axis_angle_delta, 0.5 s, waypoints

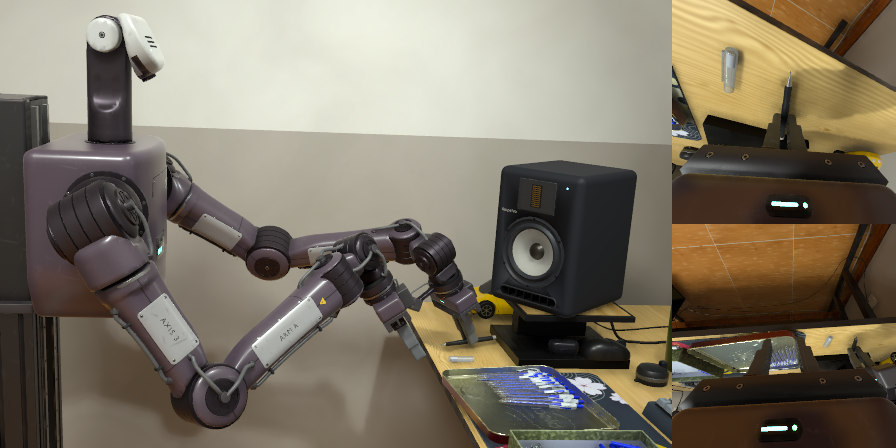R 588 -1 71, 56 2 -83, -3 100 0, 34. L 740 188 25, 45 15 -88, -34 94 -1, 9. Camera 312 -1287 570, 9 97 -21, 100 -9 4

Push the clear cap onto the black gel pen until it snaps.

right position: 2.3 2.3 -0.2; rotation: 0.38 0.92 0.11 0.1
left position: -2.0 0.7 3.5; rotation: -0.77 -0.59 -0.27 19.1; gripper: 0.0
